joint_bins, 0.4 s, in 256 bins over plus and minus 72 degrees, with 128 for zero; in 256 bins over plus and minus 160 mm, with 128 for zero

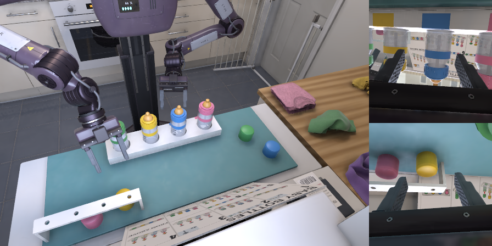R joints 96 58 -119 117 -41 -28 125, 514 -195 127, 52 12 -85, -24 97 0, 70. L joints -7 44 -84 124 66 -12 8, 315 55 96, 89 -30 -33, 32 95 1, 76. Torso joints 775. Base. Camera 905 -138 670, -63 26 -73, 35 94 3

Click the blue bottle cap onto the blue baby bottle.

119 124 125 114 149 129 113 163 133 159 129 130 118 144 147 176 128 128 128 128
